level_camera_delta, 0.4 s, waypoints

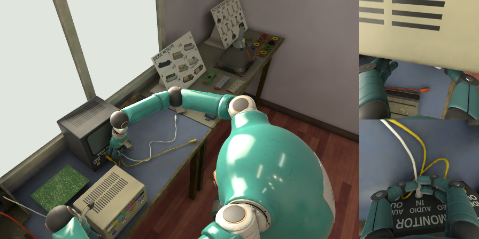R -281 934 708, -17 98 3, -60 -8 -80, 0, tips 0 -11 130, 12 4 129, -12 9 131. L -329 909 355, 1 97 25, 84 13 -52, 90, tips 0 54 145, 12 -53 147, -12 -53 147. Base. Camera 967, 0 71 71, 100 0 0

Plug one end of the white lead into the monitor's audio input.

R502500499500500500500t500513491i500492495m500488493 L500500500t500500500i500500499m500500500 B500500500
